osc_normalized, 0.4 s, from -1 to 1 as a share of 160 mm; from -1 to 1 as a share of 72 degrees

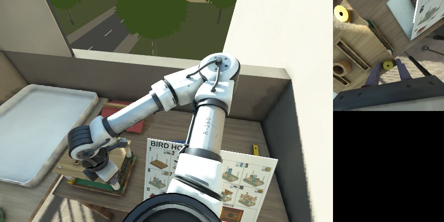R 432 223 171, 0 0 -100, -51 -86 0, 42. Base. Camera 250 7 718, 68 6 -73, 9 -100 0

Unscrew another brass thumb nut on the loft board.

[-0.001, -0.001, -0.003, 0.006, 0.001, 0.000, 0.76, 0.000, 0.000, 0.000]
